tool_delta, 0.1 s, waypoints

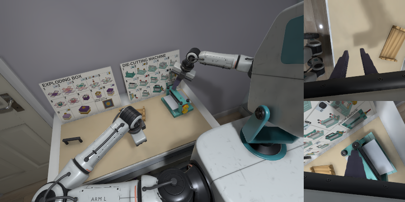R 104 665 742, -33 94 13, 88 35 -32, 0. L -107 666 382, -5 97 24, -47 -23 85, 35. Base. Camera 784, -4 73 69, 100 6 0

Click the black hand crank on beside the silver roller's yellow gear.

R498502506498499500501 L520500501497500489500 B500500500
